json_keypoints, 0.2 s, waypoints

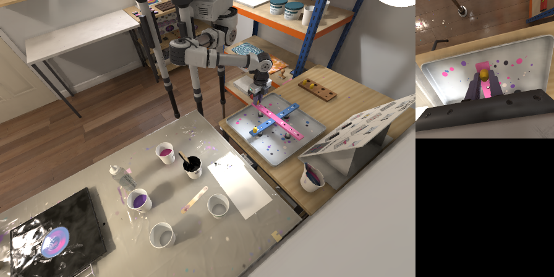R 530 -191 80, 0 0 -100, 41 91 0, 19. Base. Camera 750 -942 774, -37 48 -79, 85 51 -9
{"arm": {"points": [530.9, -191.6, 199.7, 522.4, -209.0, 79.7, 538.4, -173.7, 79.7]}, "base": [0.0, 0.0, 0.000]}

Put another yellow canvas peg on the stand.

{"arm": {"points": [531.1, -191.8, 198.7, 518.6, -218.0, 78.8, 542.5, -165.4, 78.7]}, "base": [-0.1, -0.2, 0.000]}
